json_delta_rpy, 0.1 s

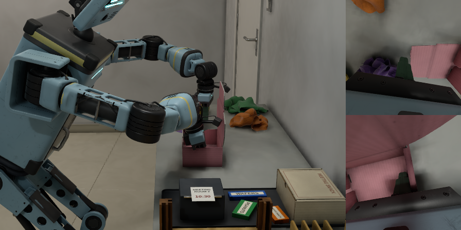R 549 -38 17, 31 10 -95, 7 -99 -8, 0. L 546 310 50, 1 0 -100, -16 -99 -1, 0. Base. Camera 553 -1576 662, -7 95 -30, 100 7 0

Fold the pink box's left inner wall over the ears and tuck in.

{"left": {"position": {"x": 0.3, "y": 0.3, "z": -0.9}}}
